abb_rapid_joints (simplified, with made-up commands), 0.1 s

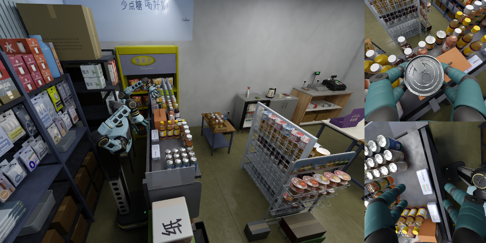R joints 21 142 28 96 -34 112 42, 282 -295 291, 21 -7 -97, -93 28 -22, 74, tips 18 -45 131, 19 45 131, -19 45 131, -19 -45 131. L joints 10 135 18 82 -28 82 -111, 439 334 310, 55 -35 -76, -53 -85 0, 52, tips 19 32 130, 19 -36 131, -19 -36 131, -19 32 131. Torso joints 931. Base. Camera 391 -1292 926, 17 85 -50, 98 -20 0
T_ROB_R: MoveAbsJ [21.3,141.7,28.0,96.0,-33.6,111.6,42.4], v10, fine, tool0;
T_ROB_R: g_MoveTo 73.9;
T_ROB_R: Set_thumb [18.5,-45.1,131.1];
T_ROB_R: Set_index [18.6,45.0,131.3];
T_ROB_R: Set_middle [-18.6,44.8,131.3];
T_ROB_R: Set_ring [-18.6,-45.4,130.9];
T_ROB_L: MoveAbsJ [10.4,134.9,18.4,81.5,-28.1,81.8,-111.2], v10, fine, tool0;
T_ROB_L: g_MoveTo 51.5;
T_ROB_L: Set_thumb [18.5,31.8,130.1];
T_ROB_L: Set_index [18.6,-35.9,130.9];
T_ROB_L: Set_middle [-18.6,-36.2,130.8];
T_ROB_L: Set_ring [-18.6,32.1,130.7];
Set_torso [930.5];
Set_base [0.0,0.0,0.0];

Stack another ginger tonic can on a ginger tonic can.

T_ROB_R: MoveAbsJ [21.3,141.6,27.9,96.1,-33.6,111.6,42.4], v10, fine, tool0;
T_ROB_R: Set_thumb [18.4,-44.9,131.1];
T_ROB_R: Set_index [18.6,45.6,131.3];
T_ROB_R: Set_middle [-18.6,44.8,131.4];
T_ROB_R: Set_ring [-18.6,-45.6,131.0];
T_ROB_L: MoveAbsJ [-1.1,138.2,28.0,80.7,-29.4,74.9,-106.4], v500, fine, tool0;
T_ROB_L: g_MoveTo 36.7;
T_ROB_L: Set_thumb [18.0,6.7,123.0];
T_ROB_L: Set_index [19.6,5.0,115.9];
T_ROB_L: Set_middle [-17.6,4.9,115.8];
T_ROB_L: Set_ring [-18.6,-6.9,115.0];
